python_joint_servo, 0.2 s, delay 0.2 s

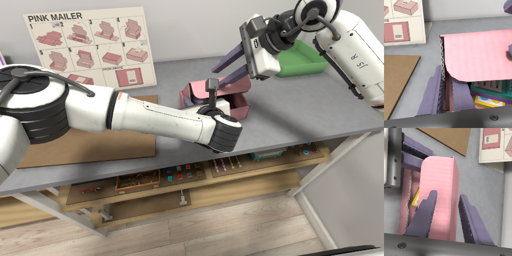R joints 63 44 -41 103 -106 81 -53, 574 -154 978, 46 45 -76, 85 2 53, 38. L joints 89 -9 -112 85 -152 92 118, 588 -69 892, 91 14 -39, 17 -98 4, 13. Torso joints 292. Base. Head -9 49. Camera 147 -12 1258, 65 -10 -75, -15 -99 0
right.servo_j([1.094, 0.765, -0.720, 1.802, -1.854, 1.416, -0.921])
right.gripper.move(0.038)
left.servo_j([1.560, -0.159, -1.955, 1.483, -2.661, 1.611, 2.055])
left.gripper.move(0.013)
torso.move(0.292)
base.move(0.000, 0.000, 0.000)
head.move(-0.149, 0.850)

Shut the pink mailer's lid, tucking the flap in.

right.servo_j([1.091, 0.768, -0.720, 1.805, -1.854, 1.416, -0.921])
left.servo_j([1.575, -0.168, -1.964, 1.505, -2.637, 1.630, 2.072])
torso.move(0.293)
